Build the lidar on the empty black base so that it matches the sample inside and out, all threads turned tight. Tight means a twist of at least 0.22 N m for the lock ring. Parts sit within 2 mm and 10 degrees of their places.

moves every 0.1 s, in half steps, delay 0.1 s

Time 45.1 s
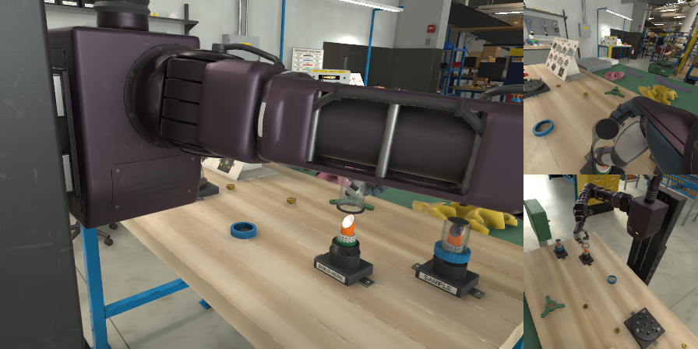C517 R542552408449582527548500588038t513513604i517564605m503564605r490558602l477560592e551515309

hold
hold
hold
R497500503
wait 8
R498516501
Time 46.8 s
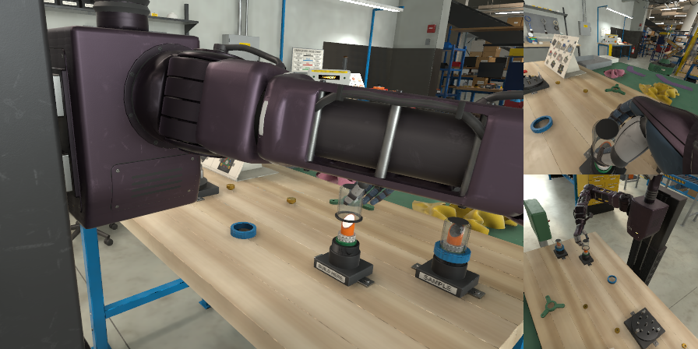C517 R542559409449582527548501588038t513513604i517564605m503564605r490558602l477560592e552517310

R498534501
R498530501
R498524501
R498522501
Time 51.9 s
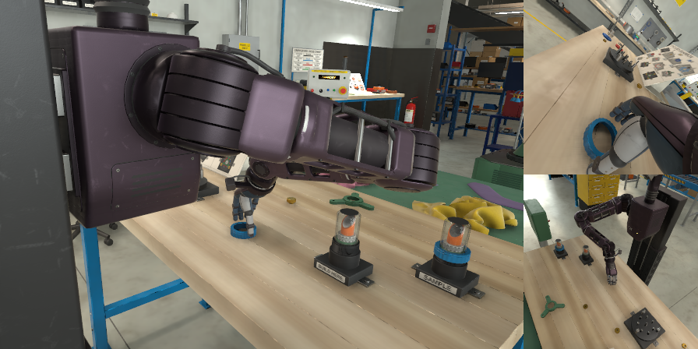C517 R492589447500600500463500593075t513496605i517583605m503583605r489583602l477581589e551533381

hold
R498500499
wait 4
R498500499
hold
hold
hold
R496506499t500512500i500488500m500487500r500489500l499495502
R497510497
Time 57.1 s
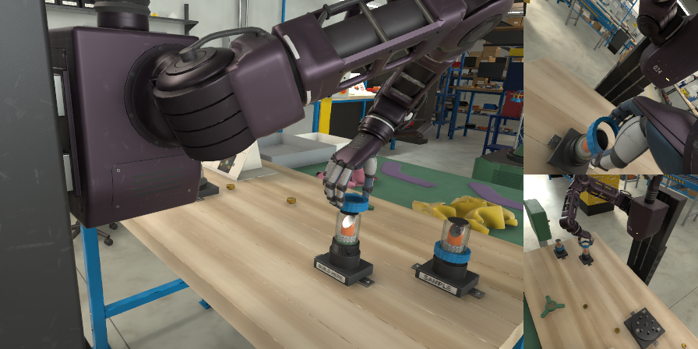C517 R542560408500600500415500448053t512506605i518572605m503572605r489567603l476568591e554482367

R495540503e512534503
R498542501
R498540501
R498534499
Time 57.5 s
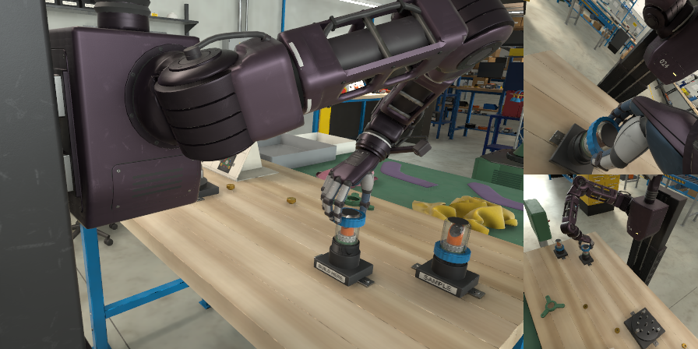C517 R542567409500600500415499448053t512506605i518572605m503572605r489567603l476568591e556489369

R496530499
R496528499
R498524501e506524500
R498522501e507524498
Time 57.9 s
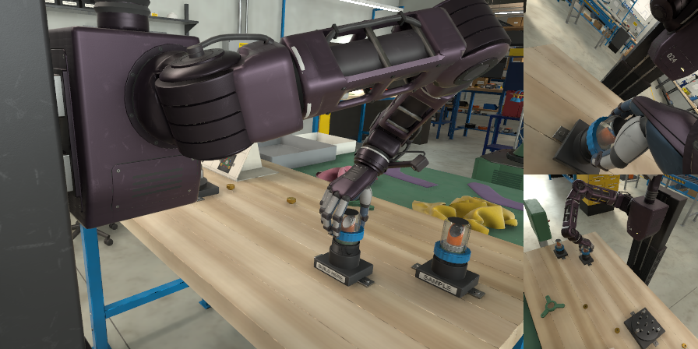C517 R541573409499600500415499448053t512506605i518572605m503572605r489567603l476568591e557493369

R498518499e505518497
R496514499
R496510499
R498508501
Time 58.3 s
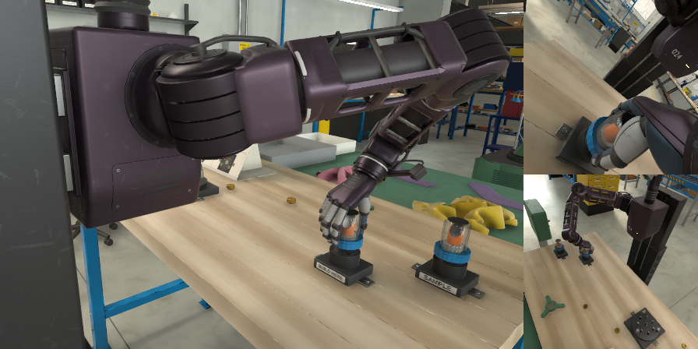C517 R541577409500600500415500448053t512506605i518572605m503572605r489567603l476568591e557496369

hold
hold
R498504501501542498500e512514462
R498504501501584498500e524534419
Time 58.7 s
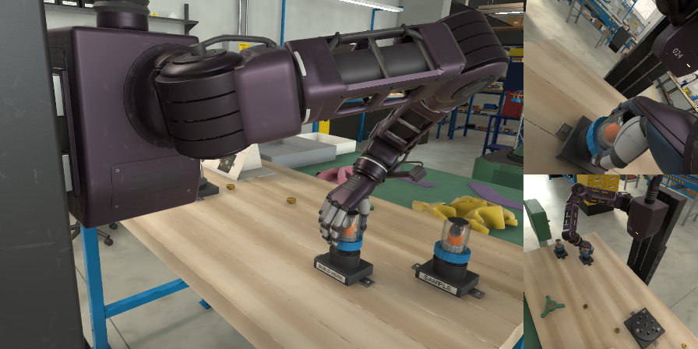C517 R541577409500600500407500464053t513506605i518572605m503572605r489567603l476568591e558497367

R498502499500604500500e525550393
R498502499500608500500e516552386
R498504501500608500500
R499502502502608501500t502520497r500497499
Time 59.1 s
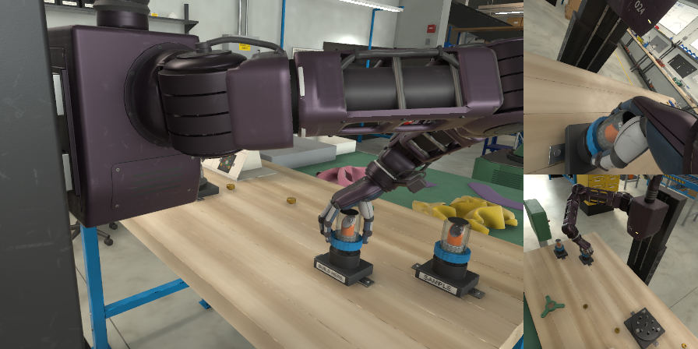C517 R541577409500600500407501537053t513506605i518572605m503572605r489567603l476568591e562505346

R499502502500606500500e492502415
R499504502500604500500e489506425
R501504502500592500500t500520498r500499500
R500502500502578501500e491484464
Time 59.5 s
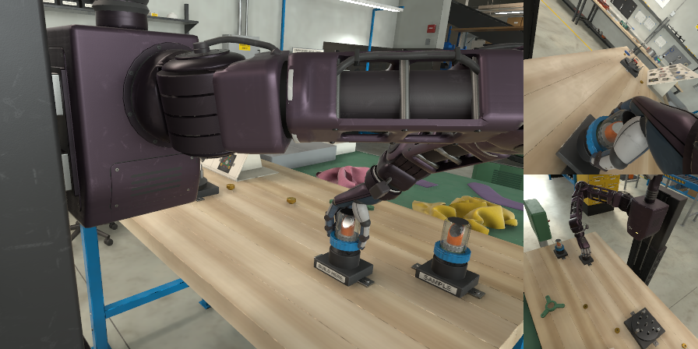C517 R541577409500600499451501587053t514507605i518572605m503572605r489566602l476568591e560505332

R499502502500572500500e493504473
R498504501500572500500e493538463
R499504502500576500500
R500504500500582500500
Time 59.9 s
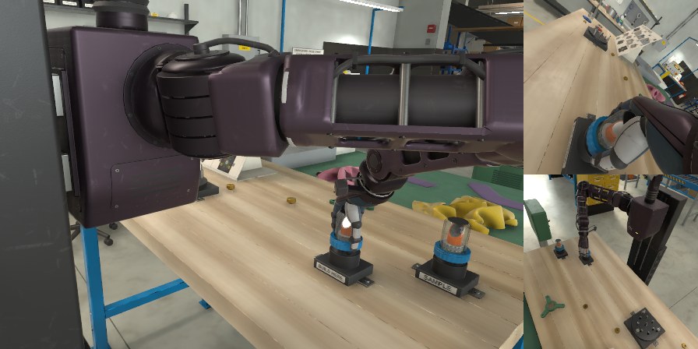C517 R541577409500600500500500600053t513506605i518572605m503572605r489566602l476568591e559509326

R502502501500594500500
R502502501500602500500
R502502501500602500500
R499504502500596500500e516506585
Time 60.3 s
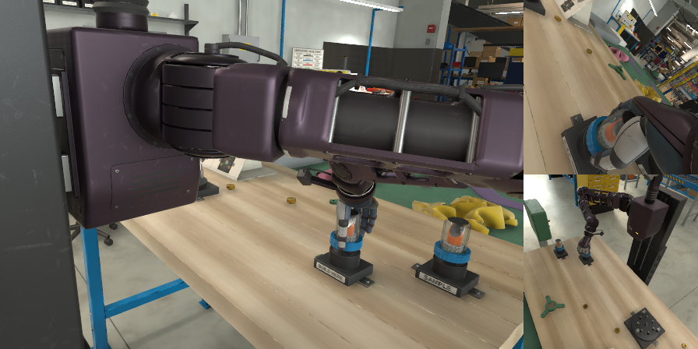C517 R541577409499600500557501582053t514506605i518572605m503572605r489566602l476568591e560517331

R499504504500578500500e518450604
R499502502499556498500t499517499i499490500m500494500r501500500e508410608
R502502499499534498500t500507500i500496500m500497500e501424573
R502502499498518499500t502500500i500501500m500501500r500501500l500501500
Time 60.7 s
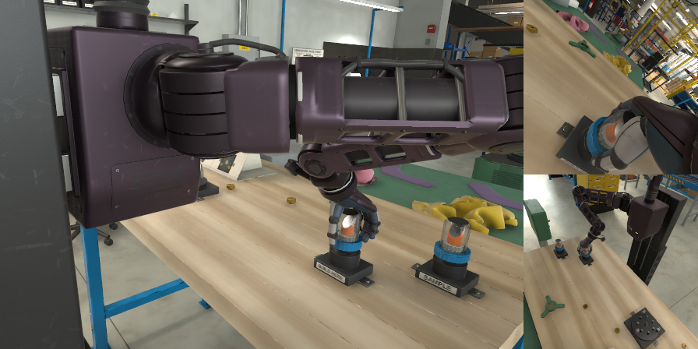C517 R541577409500600501586500551055t512505605i518572605m503572605r490566602l476568591e562505350

Rt502498500i500504500m500503500r499503500l500503500e498486514
R501502498498502499500t501496500i500505500m500505500r499505500
Rt500495500i500507500m500506500r500513500l500511498
Rt499495500i500504500
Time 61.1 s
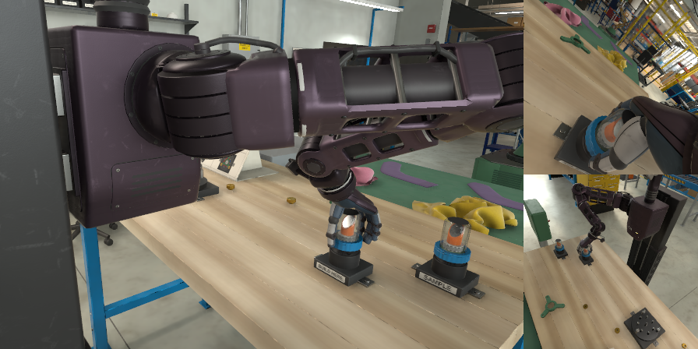C517 R542577409500600500587500549064t514501605i518577605m503577605r489572602l476573591e562503352

Rt499498500
Rt499500500
R498500501500498500500
R498500501500464500500t500501500
R498500499500422500500e497500412
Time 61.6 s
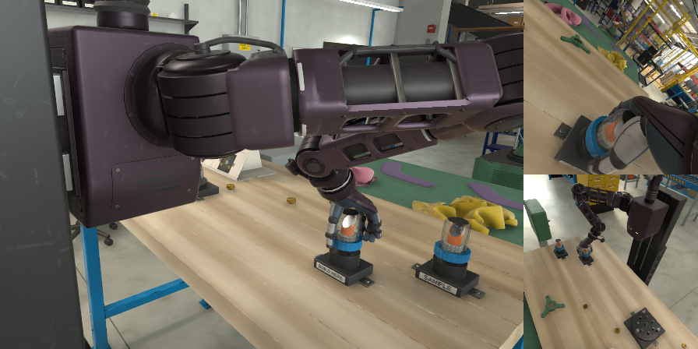C517 R542578409500600500586500552068t513499605i518579605m503579605r489580602l476580590e562503349

R499498498500396500500e491518381
R497498497500390500500e486524389
R498498499502394501500e485506424
R498498501502400501500
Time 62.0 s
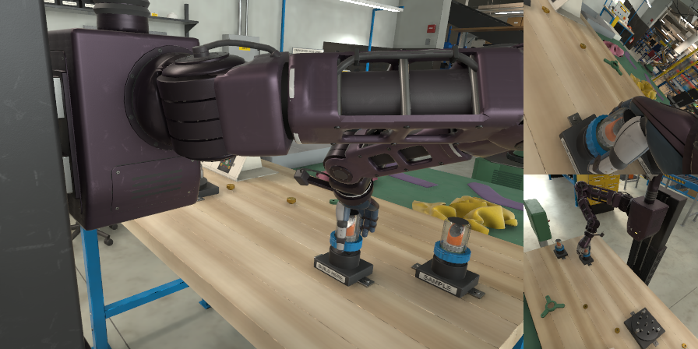C517 R541578408500600499523501597067t513499605i518579605m503579605r489580602l476580590e560505330

R495498503501412502500
R499494504502432501500e497426543
R503496503502448499500e498456531
R503498503502456499500e502506507
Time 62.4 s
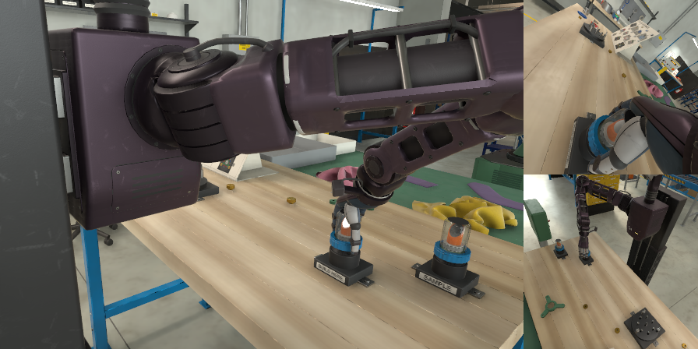C517 R541577409500600499472501596067t513499605i518579605m503579605r489580602l476580590e559494335

R500500500500456500500
R498498499500450500500e507564483
R496500499500424500500
R496500499500400500500
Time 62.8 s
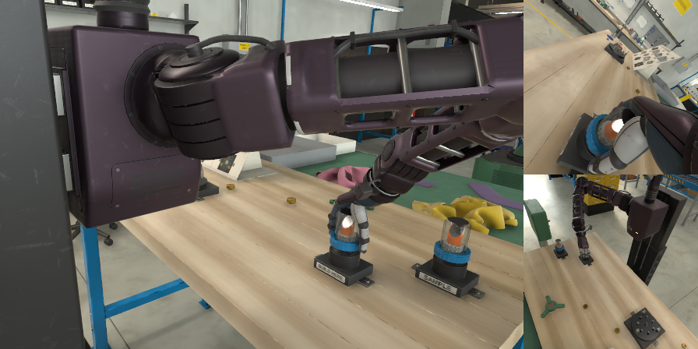C517 R542577408501600499438501578067t513499605i518579605m503579605r489580602l476580590e560504333

R495498503499388502500
R497498503499386502500
R497500503500386500500
R498500501500386500500
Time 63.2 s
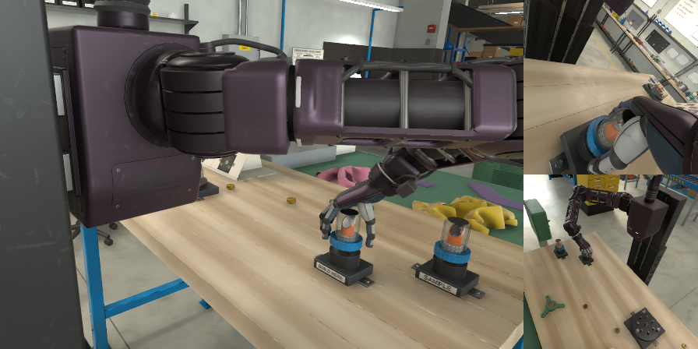C517 R542577409500600500402500520067t513499605i518579605m503579605r489580602l476580590e562511348

R498500501501386498500
R498500499501386498500e475418622
R498500499499386498500e459392628
R502496501499388496500e448406615
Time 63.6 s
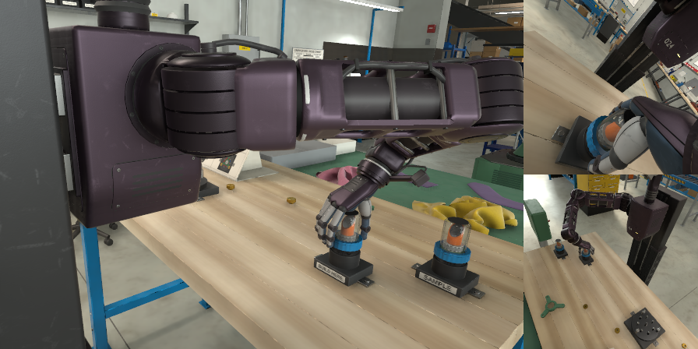C517 R541577409499600501423499436067t513499605i518579605m503579605r489580602l476580590e558500371

R501498498499386496500e451438588
R503498497501386496500t500505500i500495500m500495500r500495500l501491502e458456565
R501498498501384498500e465466546
R500498500501396498500t500505500i500495500m500495500r500495500
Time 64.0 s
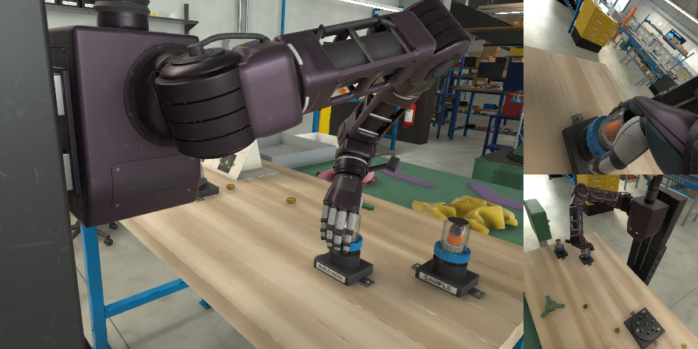C517 R542577409499600501494500400060t513503605i518575605m503575605r489576602l477573591e549489385

R498498501499436498500t500505500i500495500m500495500r500495500
Rt499500500i500499500m500499500r500494500l500499500
R498500499500498500500t500506500i500497500m500499500r500495500l500499500
R498500499500500500500t500515499i500493500m501497499
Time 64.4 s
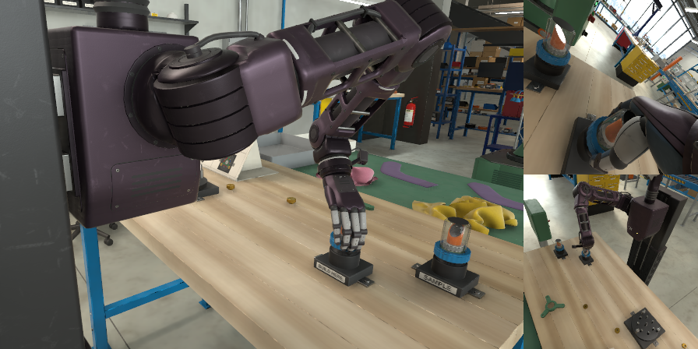C517 R542577409500600500522500402057t513504605i518573605m503573605r489570602l477571592e548488387

Rt500523498i499489500m501495499
R498500499500510500500t500521498e497496503
R498500499500548500500t500522497i499487499m500492499r500497500l500497500
R496500499500586500500
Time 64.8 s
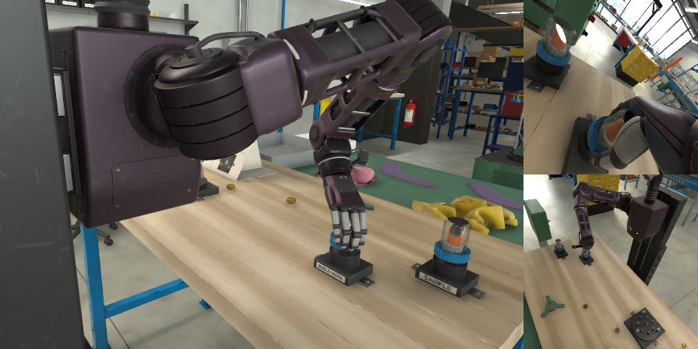C517 R542577409500600500517500401053t513507605i518572605m504573605r489569602l477570592e548488387

R496500499500606500500e525522467
R498500499500608500500r500497500
R496498501500608500500
R498500501500610500500e536528427
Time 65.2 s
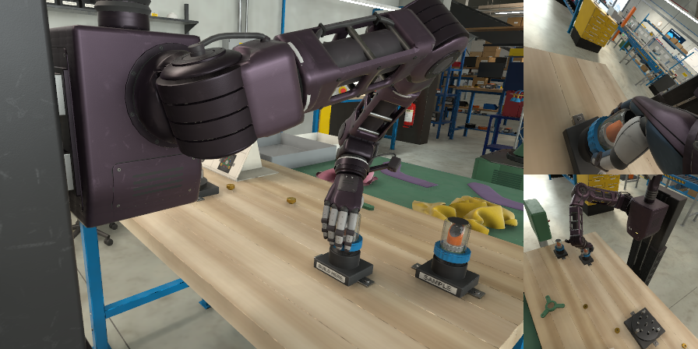C517 R542577409500600500446500416053t513507604i518572605m503573605r489567602l477568592e554493378

R498500501500608500500e538538411
R498500501500608500500e537546394
R498500501500608500500e530552382
R498500501500610500500e520554379
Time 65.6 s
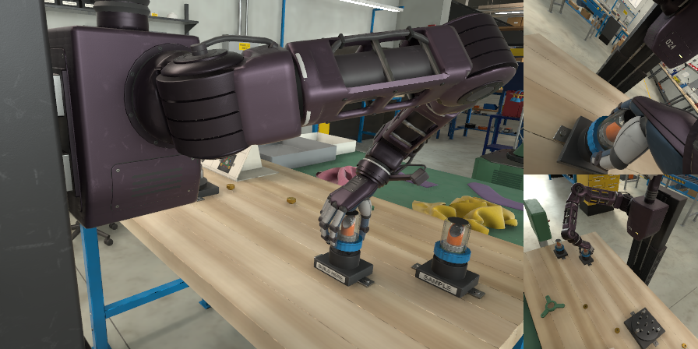C517 R541577409500600500403500477053t514507604i518572605m503573605r489566602l477568592e561502358

R499500502500610500500e508538386
R499500502501608498500
R499500502501608498500
R501500502500604500500e490488431
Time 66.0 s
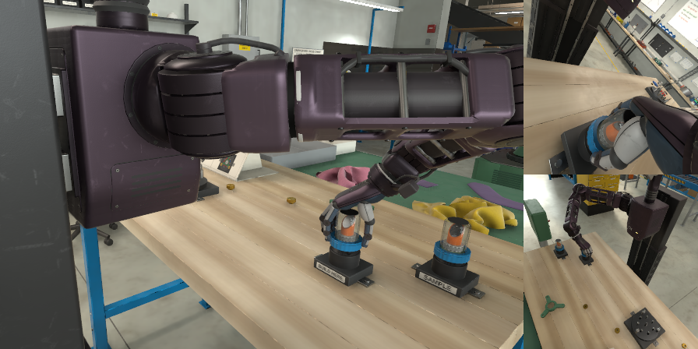C517 R541577409501600500420501560053t514507604i518573605m503573605r489566602l477568592e561505338

R501500502500588500500
R502500501500570500500
R502500501500560500500t497521497i500486499e493468488
R500500500500558500500e495496482
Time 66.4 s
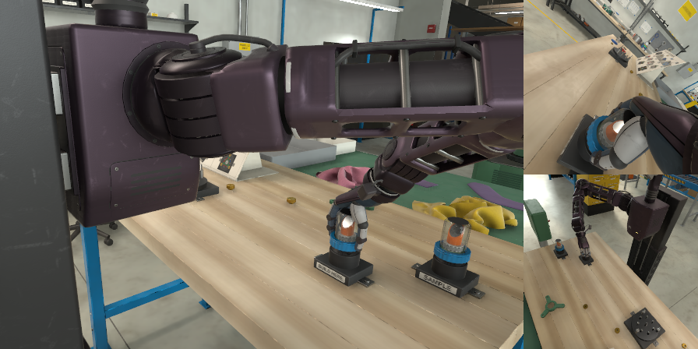C517 R541577409499600500458500591053t515507604i518573605m503573605r489566602l477568592e559500332

R498500501498560499500e496538468
R499500502499566498500e497566466
R502500501499572498500
R502500501499586498500
